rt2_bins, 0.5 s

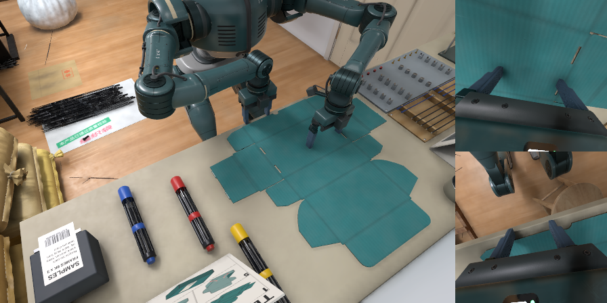R 301 -51 15, -2 6 -100, 8 100 6, 70. L 486 82 15, 1 0 -100, 0 100 0, 110. Base. Camera 819 -449 666, -53 29 -80, 50 87 -1

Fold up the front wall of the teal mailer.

0 131 128 142 122 126 153 93 128 128 128 128 128 128 0 128 128 128
